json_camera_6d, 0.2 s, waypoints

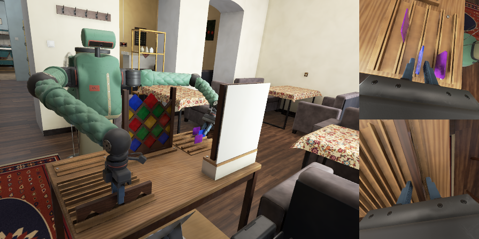R -215 268 750, -8 95 31, 62 29 -73, 36. L 159 85 1434, -53 84 -12, -63 -29 73, 24. Base. Camera 554, 8 -95 -31
{"right": {"position": [-0.215, 0.268, 0.750], "rotation": [0.779, -0.133, 0.613, 0.622, 0.288, -0.728], "gripper": 0.036}, "left": {"position": [0.159, 0.085, 1.434], "rotation": [-0.573, -0.461, -0.677, -0.625, -0.288, 0.725], "gripper": 0.024}, "base": [0.000, 0.000, 0.000]}

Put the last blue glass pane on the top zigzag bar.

{"right": {"position": [-0.215, 0.268, 0.750], "rotation": [0.779, -0.133, 0.612, 0.622, 0.288, -0.728], "gripper": 0.036}, "left": {"position": [0.159, 0.085, 1.434], "rotation": [-0.573, -0.460, -0.678, -0.627, -0.287, 0.724], "gripper": 0.000}, "base": [0.000, 0.000, 0.000]}
